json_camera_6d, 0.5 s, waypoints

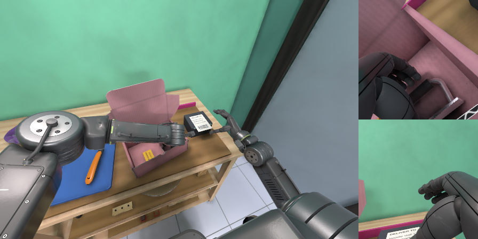R 153 10 546, -77 -6 63, 25 -94 22, 81, tips 13 -10 103, 18 89 104, 3 90 105, -11 90 102, -24 88 86. L -53 124 602, 0 74 67, 52 58 -63, 63, tips 13 -1 105, 17 -77 106, 3 -77 106, -11 -78 102, -23 -79 90. Base. Camera 526, 0 -74 -67
{"right": {"position": [0.153, 0.010, 0.546], "rotation": [-0.585, -0.329, -0.741, 0.254, -0.942, 0.218], "gripper": 0.081, "thumb": [0.013, -0.010, 0.103], "index": [0.018, 0.089, 0.104], "middle": [0.003, 0.090, 0.105], "ring": [-0.011, 0.090, 0.102], "little": [-0.024, 0.088, 0.086]}, "left": {"position": [-0.053, 0.124, 0.602], "rotation": [0.857, -0.348, 0.381, 0.516, 0.576, -0.634], "gripper": 0.063, "thumb": [0.013, -0.001, 0.105], "index": [0.017, -0.077, 0.106], "middle": [0.003, -0.077, 0.106], "ring": [-0.011, -0.078, 0.102], "little": [-0.023, -0.079, 0.090]}, "base": [0.000, 0.000, 0.000]}

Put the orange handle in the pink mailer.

{"right": {"position": [0.153, 0.009, 0.546], "rotation": [-0.586, -0.328, -0.741, 0.254, -0.943, 0.217], "gripper": 0.081, "thumb": [0.013, -0.010, 0.103], "index": [0.018, 0.089, 0.104], "middle": [0.003, 0.090, 0.105], "ring": [-0.011, 0.090, 0.102], "little": [-0.024, 0.088, 0.086]}, "left": {"position": [-0.102, 0.092, 0.532], "rotation": [0.888, -0.312, 0.338, 0.460, 0.597, -0.657], "gripper": 0.057, "thumb": [0.013, -0.006, 0.105], "index": [0.017, -0.073, 0.106], "middle": [0.003, -0.072, 0.106], "ring": [-0.011, -0.073, 0.102], "little": [-0.023, -0.075, 0.091]}, "base": [0.000, 0.000, 0.000]}
